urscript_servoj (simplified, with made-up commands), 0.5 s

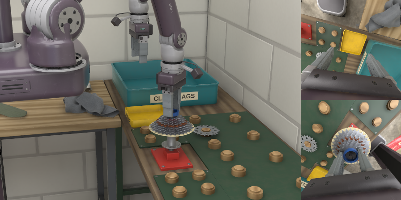R joints -29 39 33 86 0 21 -107, 408 4 160, 0 0 -100, -70 -71 -1, 41. L joints 23 26 25 104 0 25 -23, 394 334 248, 0 0 -100, 0 100 0, 94. Torso joints 889. Base. Camera -35 -1293 670, 26 91 -33, 96 -28 0
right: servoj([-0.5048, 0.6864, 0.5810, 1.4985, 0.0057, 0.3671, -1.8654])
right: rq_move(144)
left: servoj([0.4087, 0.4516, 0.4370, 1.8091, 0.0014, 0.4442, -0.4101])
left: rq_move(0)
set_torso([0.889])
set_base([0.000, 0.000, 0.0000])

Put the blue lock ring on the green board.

right: servoj([-0.5062, 0.6820, 0.5815, 1.4921, 0.0049, 0.3851, -2.8820])
right: rq_move(179)
set_base([0.000, 0.000, -0.0001])
